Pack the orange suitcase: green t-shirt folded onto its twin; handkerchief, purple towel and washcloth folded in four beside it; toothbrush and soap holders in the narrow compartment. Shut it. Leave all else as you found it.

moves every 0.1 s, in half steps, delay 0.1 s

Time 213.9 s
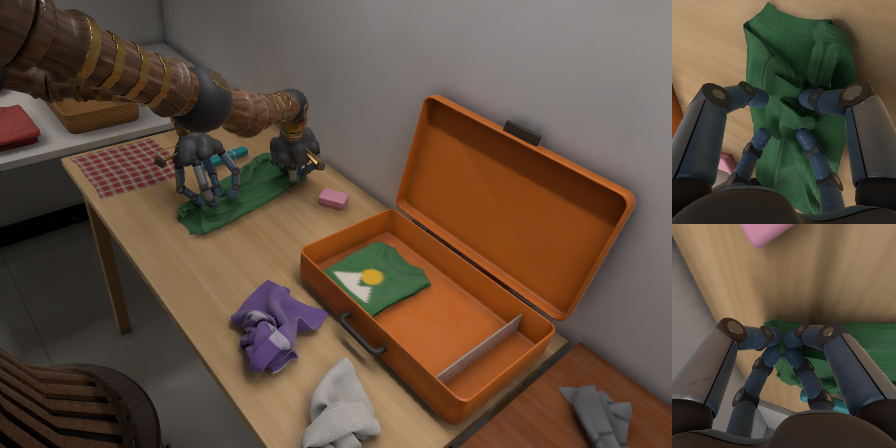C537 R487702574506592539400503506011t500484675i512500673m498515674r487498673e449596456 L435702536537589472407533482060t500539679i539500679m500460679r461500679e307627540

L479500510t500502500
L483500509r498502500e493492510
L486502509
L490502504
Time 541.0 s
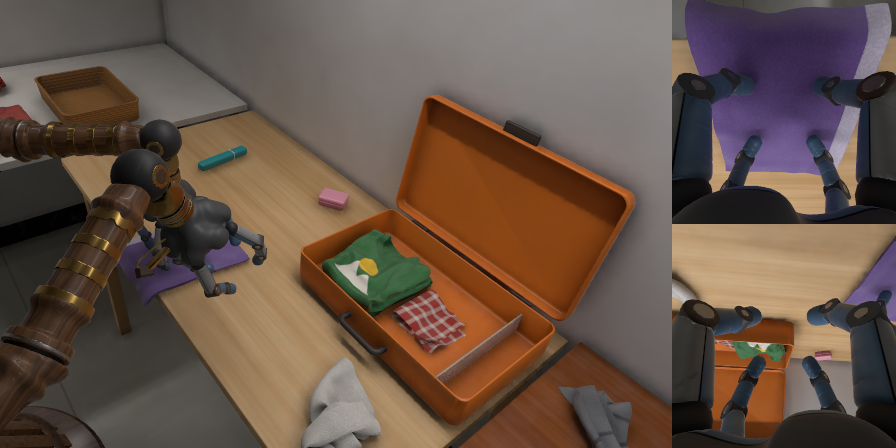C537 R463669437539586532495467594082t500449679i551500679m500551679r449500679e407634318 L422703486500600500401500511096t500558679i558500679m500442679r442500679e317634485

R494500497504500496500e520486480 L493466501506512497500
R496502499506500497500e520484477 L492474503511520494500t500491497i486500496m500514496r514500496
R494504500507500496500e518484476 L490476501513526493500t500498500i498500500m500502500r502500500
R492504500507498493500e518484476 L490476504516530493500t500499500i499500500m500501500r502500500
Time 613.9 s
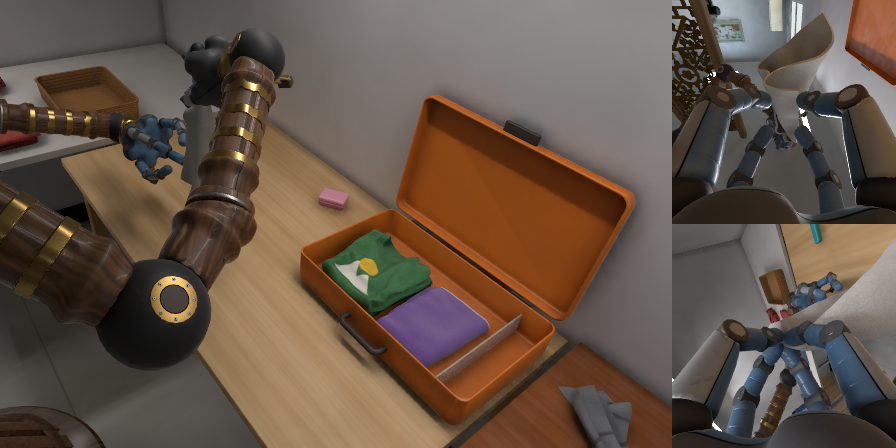C537 R444605491454550573440543433004t500486675i514500674m495510674r491496672e462599340 L419657512568482429560569540050t500535679i535500679m500466679r465500679e295628503

hold
hold
hold
hold
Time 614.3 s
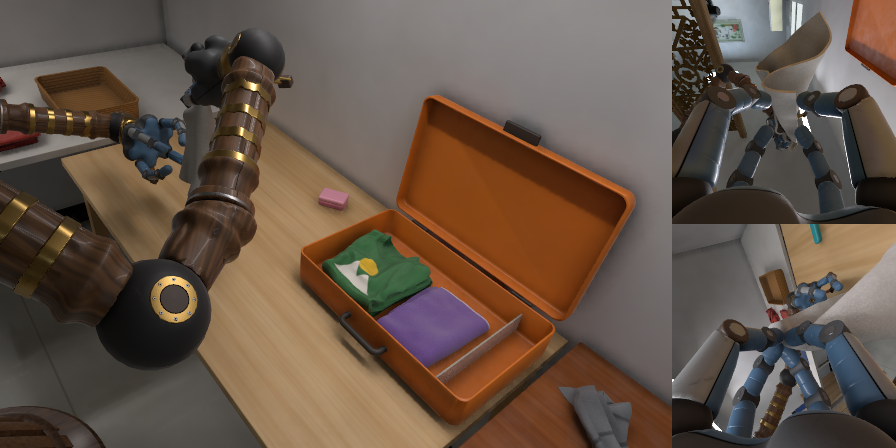C537 R444605491454550573440543433004t500486675i514500674m495510674r491496672e462599340 L419657512568482429560569540050t500535679i535500679m500466679r465500679e295628503

hold
hold
hold
hold
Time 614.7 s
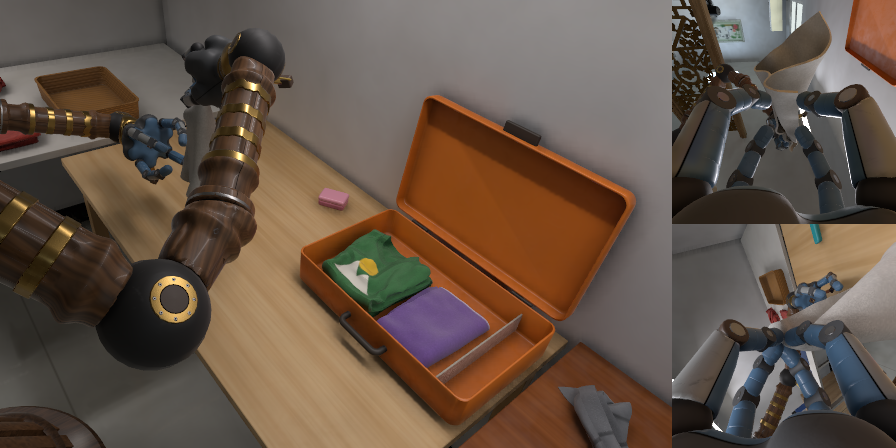C537 R444605491454550573440543433004t500486675i514500674m495510674r491496672e462599340 L419657512568482429560569540050t500535679i535500679m500466679r465500679e295628503

hold
hold
hold
hold
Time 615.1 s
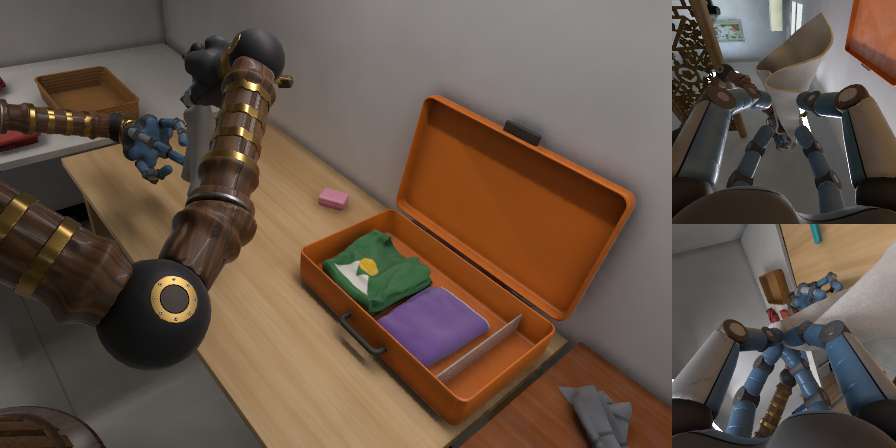C537 R444605491454550573440543433004t500486675i514500674m495510674r491496672e462599340 L419657512568482429560569540050t500535679i535500679m500466679r465500679e295628503

hold
hold
hold
hold
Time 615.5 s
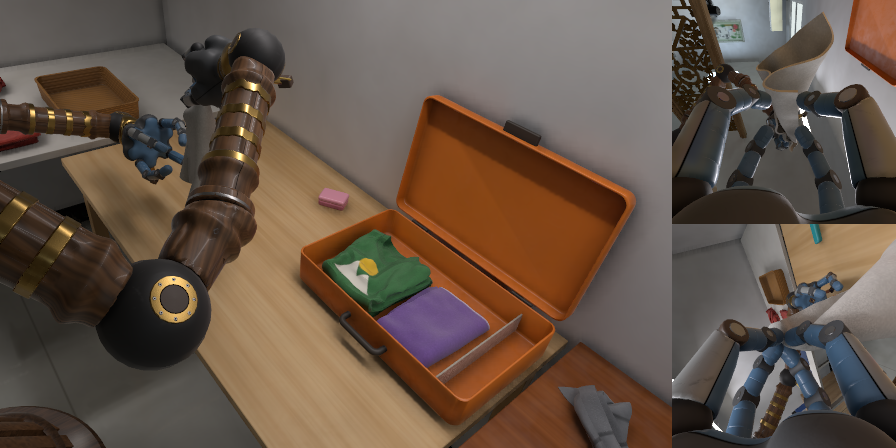C537 R444605491454550573440543433004t500486675i514500674m495510674r491496672e462599340 L419657512568482429560569540050t500535679i535500679m500466679r465500679e295628503

hold
hold
R494498494500498500500 L499496496501504501500t500502500i503500500m500497500r498500500
R492496492500496500500 L497494494501508501500
R489496489500494500500 L496494493501510501500i502500500r498500500
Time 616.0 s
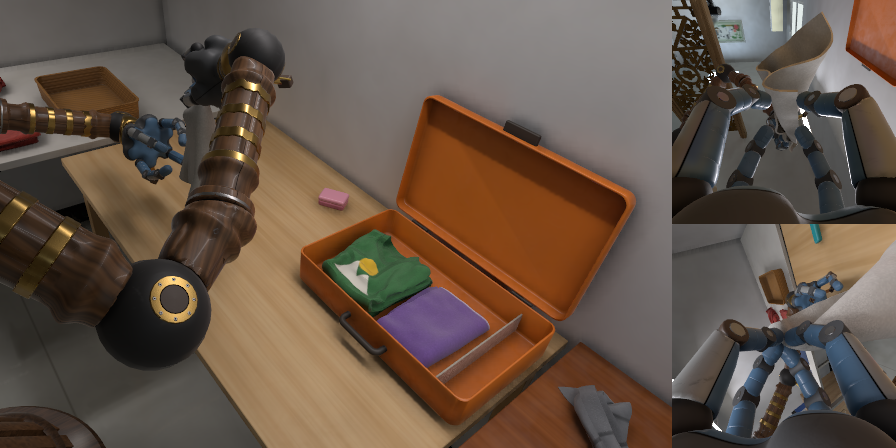C537 R444605491454550573440543432004t500486675i514500674m495510674r491496672e462599340 L419657512568483428560570540051t500535679i535500679m500465679r465500679e295628503

R486496489500494500500 L496492490503512500500
R482494487500492500500e506494503 L496490490504516501500
R479492484500488500500e506492503 L496488487504518501500
R479492482500486500500e504494504 L496488487504520501500
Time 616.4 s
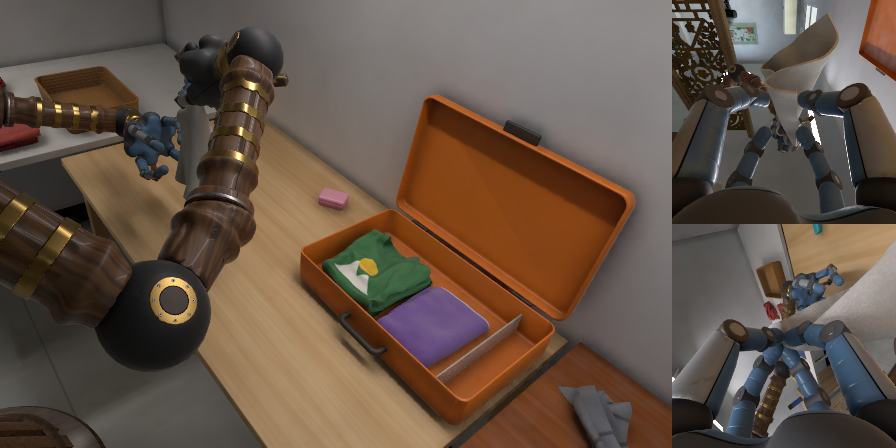C537 R441604489450551570444543429004t500486675i514500674m495510674r491496672e462599340 L418656510560485422563569535054t500537679i537500679m500463679r463500679e298625508

R476494482500486503500e503496506 L494488486504522501500
R476494482499488501500 L494486486504522501500
R476492482500488500500 L494486486504522501500
R476492482500486500500 L494486486506522503500
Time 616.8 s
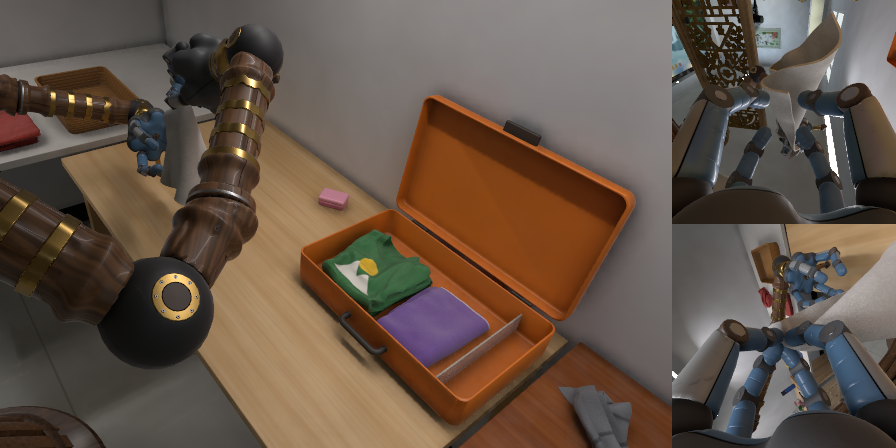C537 R436603485443551565451543424004t500486675i514501674m495510674r491496672e463597340 L417654507547488413567569527054t500537679i537500679m500463679r463500679e304620514

R476494482500486500500 L496488484506522503500
R476492482500486500500 L496488484504522501500
R476492482500486500500 L496486484504522501500
R476492482501488501500 L494488486504522501500e544470521
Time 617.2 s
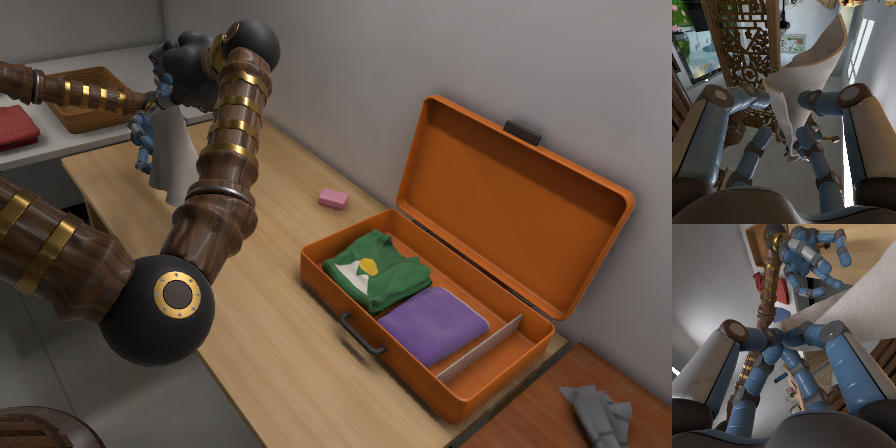C537 R430602481437551559459543419004t500486675i514501674m495510674r491496672e463597340 L416651504532492406569570518054t500537679i537500679m500463679r463500679e312615519

R477494483500488500500 L494488486504520501500e542472520
R480496486500490500500 L494490489504516501500e538478513
R483496489500492500500 L496492490504514501500
R487496490499492501500 L497492492501512501500
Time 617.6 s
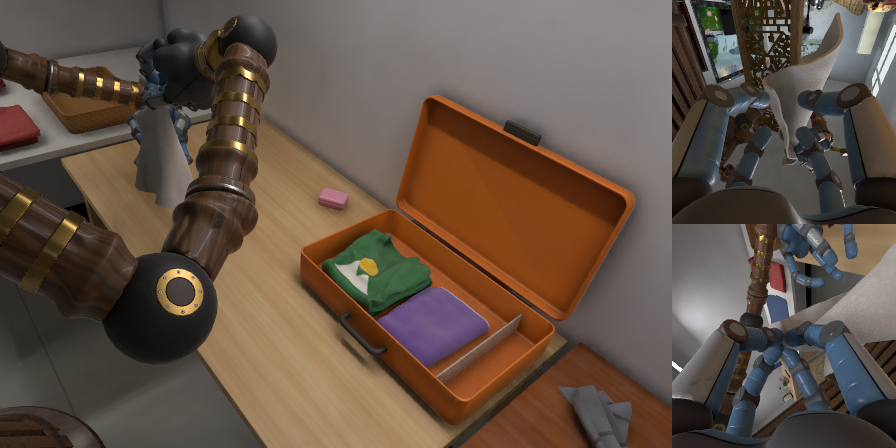C537 R426600477432551554466543416004t500486675i514501674m495510674r491496672e463597341 L414649502518495402571570510054t500537679i537500679m500463679r463500679e318610522

R490496493499494501500 L497494492501508501500
Re504494504
hold
hold
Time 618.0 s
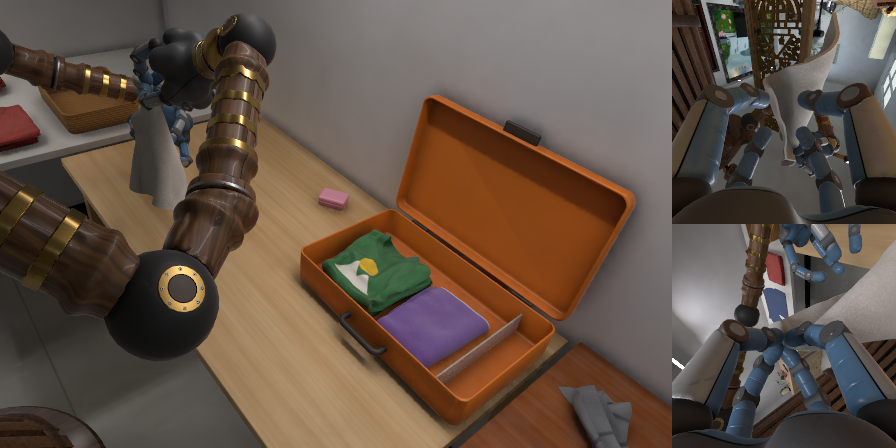C537 R424600476430550551469542415004t500486675i514501673m495510674r491496672e464596341 L414649500512497401570571506054t500537679i537500679m500463679r463500679e321609523

hold
hold
L496496499
hold
